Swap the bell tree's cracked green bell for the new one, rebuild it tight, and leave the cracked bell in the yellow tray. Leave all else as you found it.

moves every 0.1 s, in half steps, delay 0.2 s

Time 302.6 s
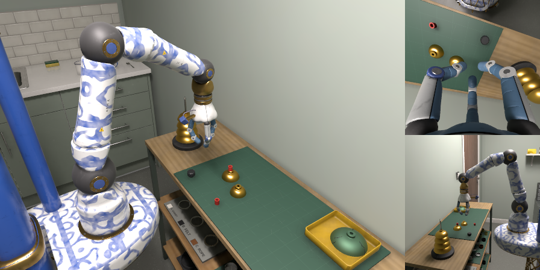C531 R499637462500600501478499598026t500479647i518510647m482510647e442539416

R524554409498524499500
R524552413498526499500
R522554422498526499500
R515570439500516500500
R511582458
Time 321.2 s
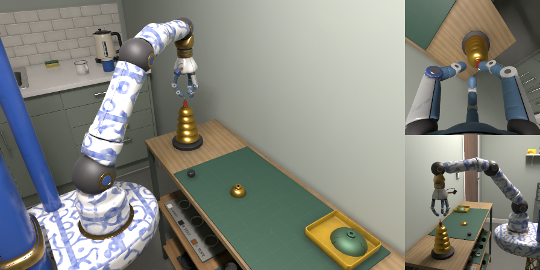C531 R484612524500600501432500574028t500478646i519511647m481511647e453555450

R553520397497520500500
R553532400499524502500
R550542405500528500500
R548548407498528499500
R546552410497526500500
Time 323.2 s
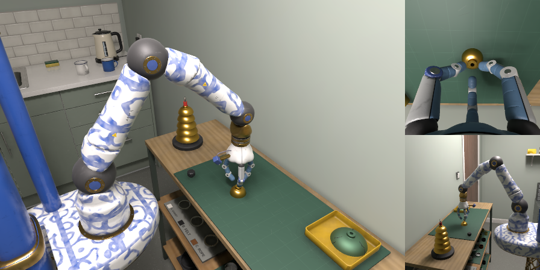C531 R526660443500600500500500600028t500478646i519511647m481511647e466549420

R500502500
R500520500
R500538500
R500538500
R498526499
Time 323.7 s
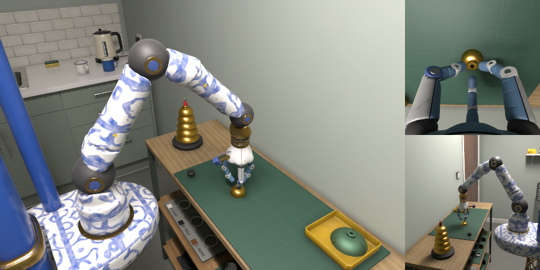C531 R527663443500600500500500600028t500478646i519511647m481511647e467549420

R498512499
R500504500
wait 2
R500498500t500504501
R500494500
Rt500505500
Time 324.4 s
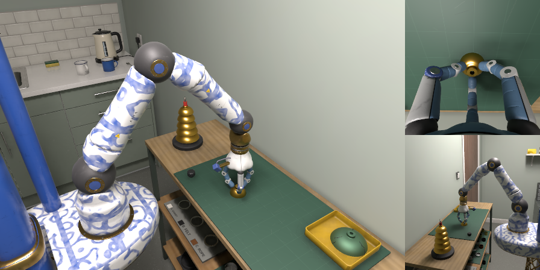C531 R526667443500600500500500600028t500478646i519511647m480511647e470551421

Rt500506500
Rt500502499i499499499m502500499
Rt500504497i493496497m507497497
Rt500507496i488494495m512494495
Rt500509495i487493494m513493494
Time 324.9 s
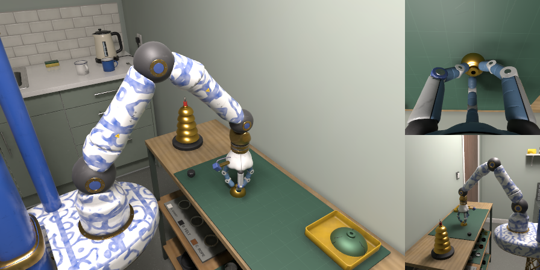C531 R526667443500600500500500600023t500484647i519510646m481511646e469551421

Rt500508496i490494495m511493495
hold
Rm510494495
R500496500
R500484500
R499448502
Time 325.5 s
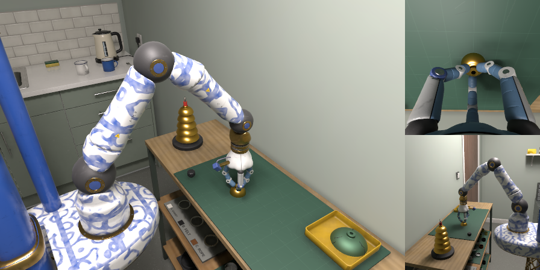C531 R526667444500600500500500600017t500486645i515508645m484509645e469551421

R496414505500498500500
R487404525500494500500
R476414547500488500500
R465430568499482502500
R459438579500478500500
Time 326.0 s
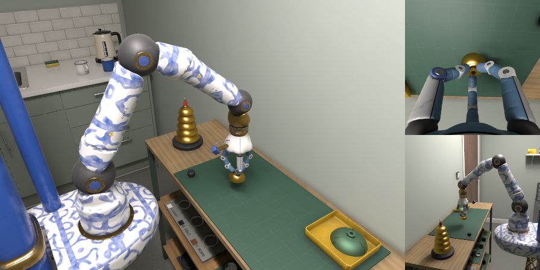C531 R524648448501600500495500600017t500486645i515508645m484509645e459545419

R457442583500476500500
R457444583500476503500
R456444584500476503500
R456444584502478501500
R456444584500478500500
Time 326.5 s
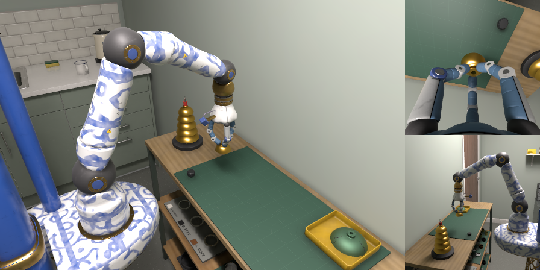C531 R513632469500600500475500597017t500486645i515508645m484509645e452543422

R456444584500478500500
R457444585502476501500
R456444584502476501500
R455448586502474501500
R453454587500472500500
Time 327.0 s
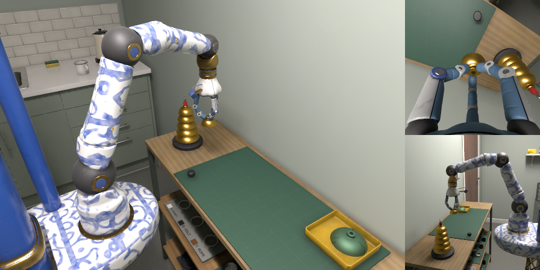C531 R502619489500600500457500590017t500486645i515508645m484509645e451543427

R454462590500474500500
R452472593500480500500
R449486597502480501500
R449494594502480501500
R455500586502480501500
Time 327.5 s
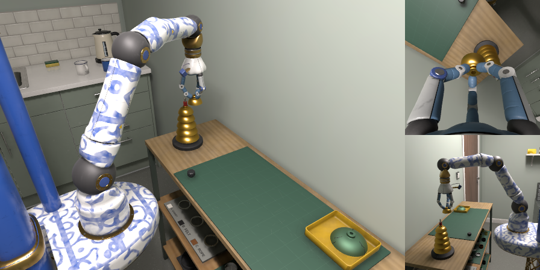C531 R488609515500600499437501578017t500486645i515508645m484509645e453550442

R461508573500482500500
R477526545
R489540519503496500500
R497530500
hold
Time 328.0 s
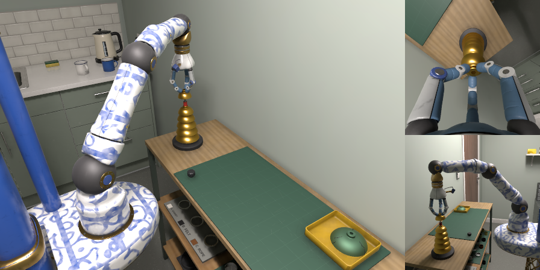C531 R480613530500600499428501569017t500486645i515508645m484509645e454558454

hold
Rt500507497i489495495m510493494
hold
R502502501
R502506501
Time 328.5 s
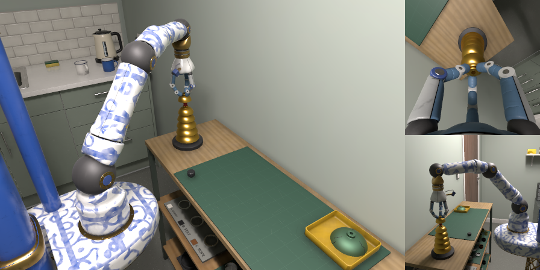C531 R480615530500600500428500569017t500486645i515508645m484508645e454557453

R501510498
R500510497
R498506499
hold
R500500500
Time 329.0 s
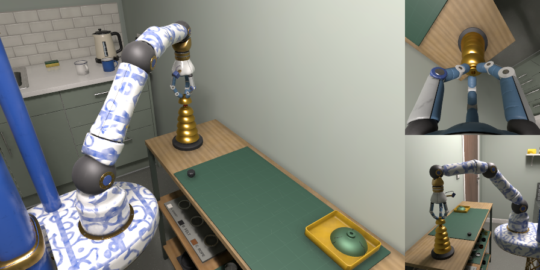C531 R480617530500600500428500569017t500485645i515508645m484508645e454557453

hold
R500500500
R500508500
R500516500i491494495m511495495
R501518498
R501518498t500506497i493495496m508496496
Rt500502499i497499499m503498499
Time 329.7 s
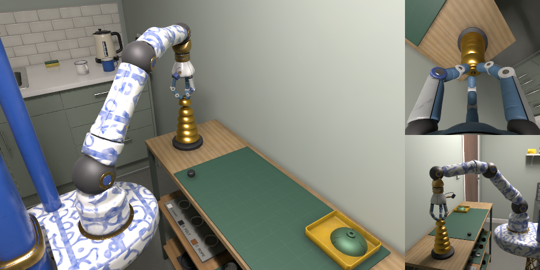C531 R480619530500600500428500569017t500485645i515508645m484508645e454557453

R498504499t500499500i500501500m499500500
Rt500499500i501501500m498500500
Rt500498500i501501500m498500500
Ri501501500m499500500
Ri501501500
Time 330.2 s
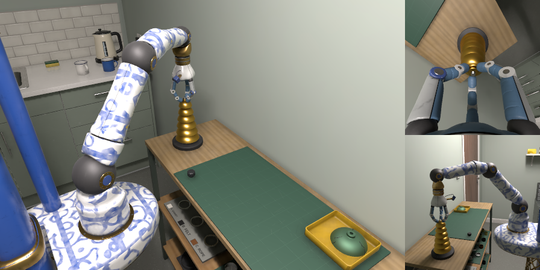C531 R480621530500600500428500569021t500483646i517509645m482509645e454557453

Ri499500500
Ri499500500
R500496500
R500494500
Rt500497500i501500500m500501500
R500498500t500496501i502501501
Rt500496501m500501501
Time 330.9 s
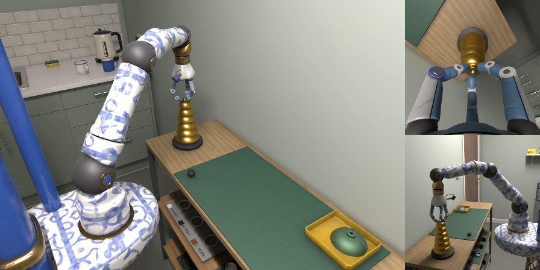C531 R480621530500600500428500569022t500482645i516509645m482509645e454557453

Ri502501501m499501501
R501494498i502501501
R502466487500502500500
R502440470500504500500
R504450434500508500500
R506480403500512500500
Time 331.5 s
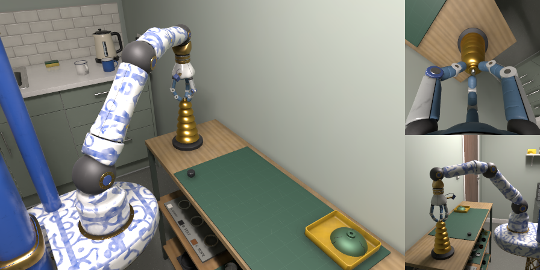C531 R480618529500600500428500570027t500478646i519511647m481511646e454557452

R508508387499514502500t500499500
R508524387497514500500t500497500i502502500m498502500
R507544396497514500500t500495500i504503500m496503500
R507562406499516502500
R508578414499516502500
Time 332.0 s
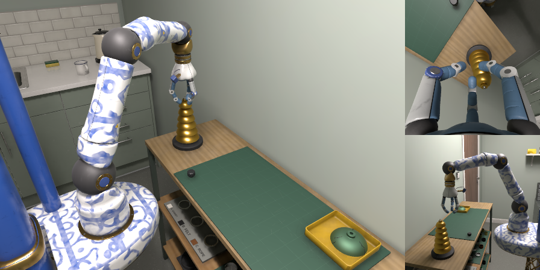C531 R482614506500600501436500577029t500477646i520511647m480511646e447544433

R507586423497516500500
R504588426498514499500
R503588428500514500500
R504588426500516500500
R505590432500516500500
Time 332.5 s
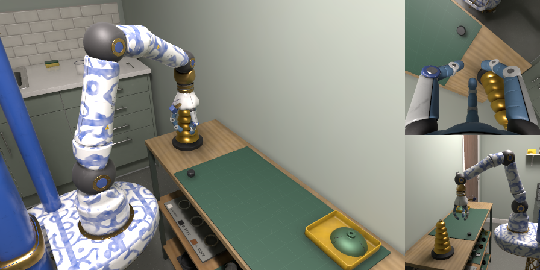C531 R484637482500600500448500585038t500473646i523514647m477513646e442539422

R503598448498510499500
R503598465
R500564483500502500500
R499524494
hold
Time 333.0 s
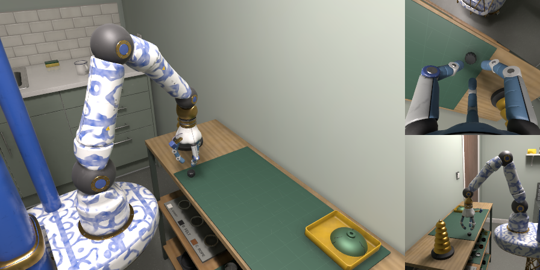C531 R485660469500600500456500590038t500473646i523514647m477514646e447541424

hold
R503512500
R501524498
R501532498
R500530500
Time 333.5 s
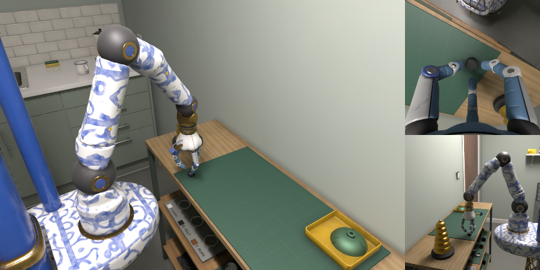C531 R485663469500600500456500590038t500473646i523514647m477514646e449542425

R500518500
hold
hold
Rt500503500i497498500m502499500
R500500500t500505500i495497500m504498500
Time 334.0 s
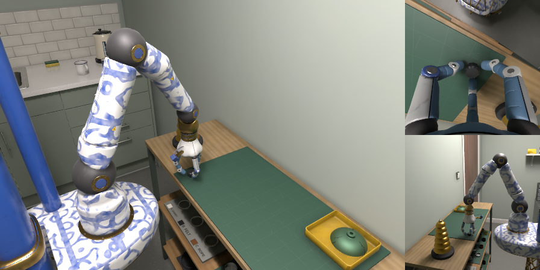C531 R485669468500600500456500590038t500473646i523514647m477514646e453544428

Rm504498500
Rt500505500i495497500m504498500
Rt500505500i495497500m504497500
Rt500500501i498498500m500499500
Rt500504498i494496497m506496497
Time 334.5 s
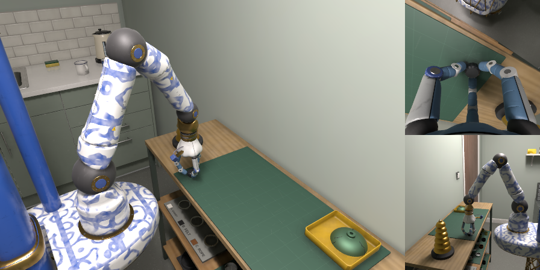C531 R485669468500600500456500590028t500478647i519511647m480512647e453544428

Rt500509495i488493493m513493494
Rt500514493i483491490m517491491
Rt500513494i484491491
hold
hold
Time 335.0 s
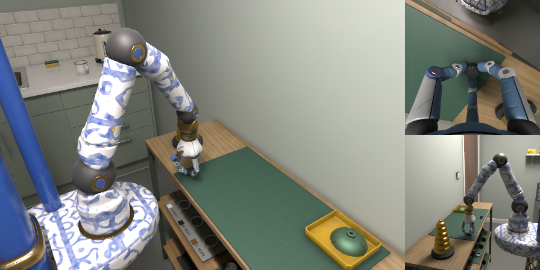C531 R485669468500600500456500590024t500480646i516510646m482511646e453544428

R500454500
R500410503
R499394509500496500500
R500406517499490502500
R499430522499478502500
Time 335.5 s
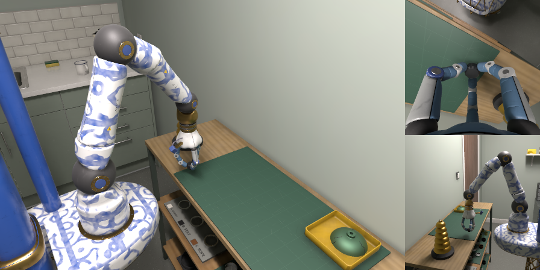C531 R485658469500600501456500590024t500480646i517509646m482511646e448541424

R499450522500468500500
R498460526500462500500
R498460533500462500500
R497458535500462500500
R497458535499462502500
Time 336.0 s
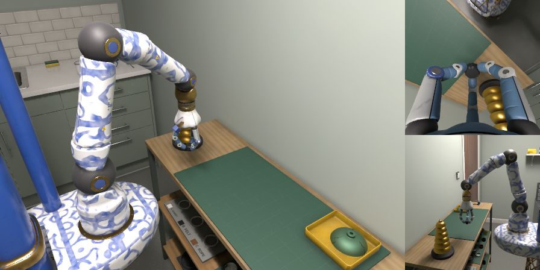C531 R484641476500600500433500574024t500480646i517509646m482511646e441539420

R498458533499462502500
R500458534500462500500
R498458533500462500500
R498458533500462500500
R497458535500462500500
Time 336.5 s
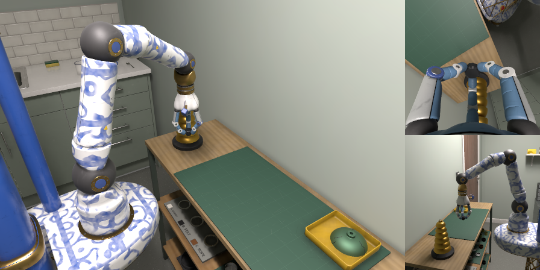C531 R484630484500600500412500547024t500480646i517509646m482511646e441539421

R497458535500462500500
R498458533500462500500
R498460533500462500500
R498464533500462500500
R498470533500462500500
